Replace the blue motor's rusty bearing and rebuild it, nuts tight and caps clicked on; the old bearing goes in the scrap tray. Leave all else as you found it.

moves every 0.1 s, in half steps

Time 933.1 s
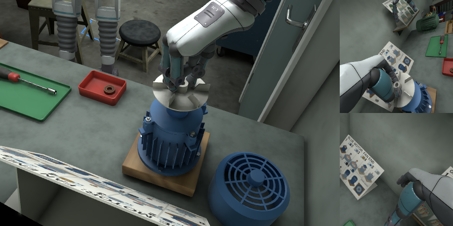C547 R408568360500600501496501400119t521486652i530630654m506630655e309551432 L520591353499600500586500551007t522461653i524423654m509444579e590516464

hold
hold
hold
hold
hold
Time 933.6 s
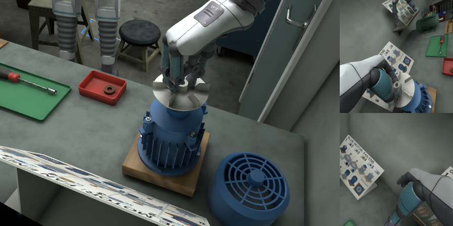C547 R408568360500600501496501400119t521486652i530630654m506630655e309551432 L520591353500600500586500551007t522461653i524423654m509444579e590516464

L501506502498500501500
L502514503497500502500
L502520503
L501520502498500501500
L500512500
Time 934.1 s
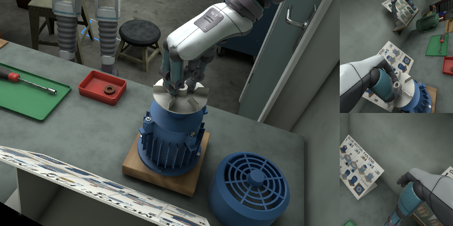C547 R408568360500600501496501400119t521486652i530630654m506630655e309551432 L521595354498600498586502551007t522461652i524423654m509444579e591517465

L500504500
hold
hold
L500518500
L500532500
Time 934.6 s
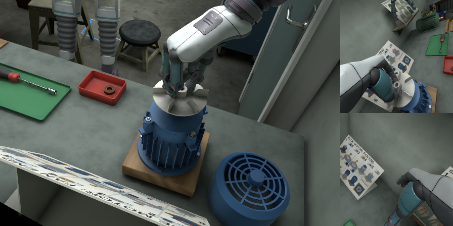C547 R408568360500600501496501400119t521486652i530630654m506630655e309550432 L521596354498600498586502551007t522461652i524423654m509444579e591518465

L500534500e496504495
L500524500
hold
L500506503
hold
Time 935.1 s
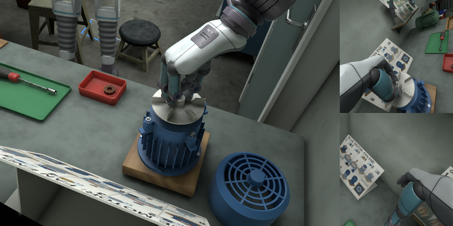C547 R408568360500600501496501400119t521486652i530630654m506630655e309550432 L520602354498600498586502551007t522461652i524423654m509444579e590519464

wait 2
Lt501492498i501508498
Lt500501500i500501500
L500502500i500499500
hold
Lt500501500i500499500
Li500499500
Lt500505500i499495500m500500501
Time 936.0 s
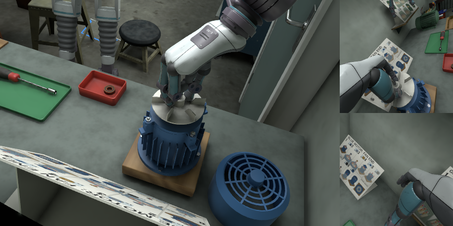C547 R408568360500600501496501400119t521486652i530630654m506630655e309550432 L520602354498600498586502551011t522464653i524420655m509444579e590519464

Lt500507500i499493499m500499504
Lt500505501i499494500m500502509
Lm500502509
Lm500503506
Lm500501504
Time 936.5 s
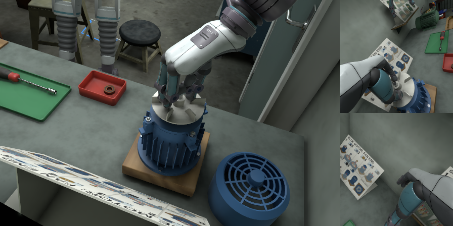C547 R408568360500600501496501400119t521486652i530630654m506630655e309550432 L520602354498600498586502551019t522470654i522413655m509447589e590519464

Lm500500503
hold
Lm500499502
Lm500499502
Lt500501500
L500490500
L500472500
L500460500
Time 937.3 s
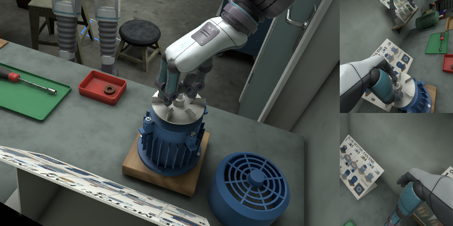C547 R408568360500600501496501400119t521486652i530630654m506630655e309550432 L521599354498600498586502551020t522470654i523413655m509446593e590518464

L500458500
L500468500
L500484500
hold
hold
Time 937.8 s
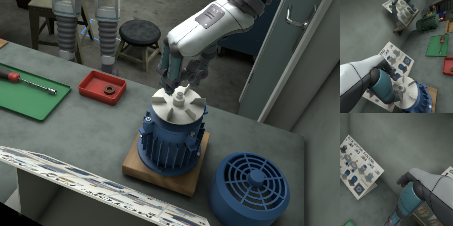C547 R408568360500600501496501400119t521486652i530630654m506630655e309550432 L521593354498600498586502551021t522471654i523413655m509446593e591517465

hold
Lt500501500i500498501m500500501
Lt499510501i501488502m499499512
Lt499525502i503474502m498485539
Lt500536499i507466499m498453556
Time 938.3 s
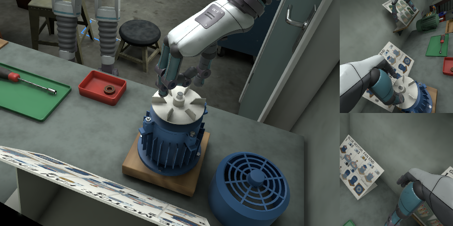C547 R408568360500600501496501400119t521486652i530630654m506630655e309550432 L521593354498600498586502551049t521487656i524394657m507440621e591517465

Lt501533497i509471497m501429546
Li508483496m502447521
Lt500509498i505493498m502469502
Lm501487499
hold
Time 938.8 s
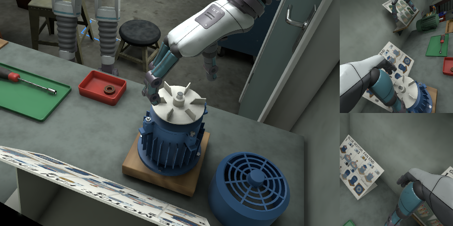C547 R408568360500600501496501400119t521486652i530630654m506630655e309550432 L521593354498600498586502551119t521514652i534370654m509372654e591517465

hold
L500480503500504500500t500497501i500507501m500507500
L497460510500508500500t500494501i500510501m500512500e503482508
L493448527500510500500t500491501i500512500m500513500
L489452550502514499500t500489500i500511500m500511500
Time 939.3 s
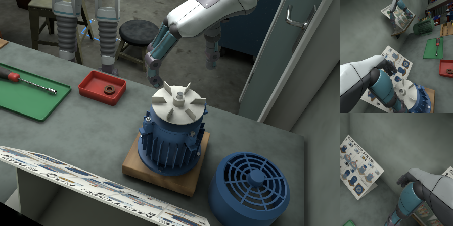C547 R408568360500600501496501400119t521486652i530630654m506630655e309550432 L519584358499600498589502546103t522506653i534383654m509383654e592514467

L493474569502518499500t500489500i500510500m500510500
L499502577501522502500t500489500i500510500m500511500
L515532573501526502500t500490500i500511500m500511500
L530554562503530500500t500489500i500511500m500511500
L541572547503532500500t500489500i500511500m500511500e506514515
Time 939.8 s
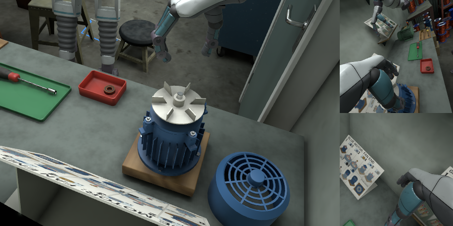C547 R408568360500600501496501400119t521486652i530630654m506630655e309550432 L523590377499600498597502523069t522489653i534400654m509400654e597518479

L548582532503532500500t500489500i500511500m500511500
L550588518502532499500t500489500i500511500m500511500
L547592513503534498500t500490500i500511500m500511500
L542592507503534498500t500490500i500505500m500504500
L537594503500532497500t500490500i500505500m500504500e482520458
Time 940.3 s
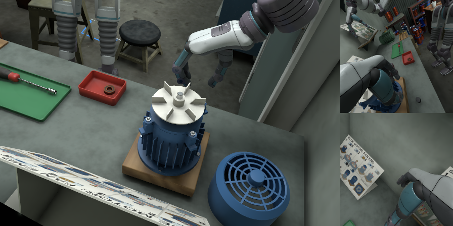C547 R408568360500600501496501400119t521486652i530630654m506630655e309550432 L535614381499600500600501492039t522473653i534414655m509414654e595523475

L531596502500530497500t500501500i500501500m500501500e480520455
L526596501500526497500t500496499i499505499m500505499e478526456
L518596502500524497500t500499500i500502500m500502500e476532456
L512590499499520498500t500496500e474532454
L506574501500514500500t500500501i500498501m500499501
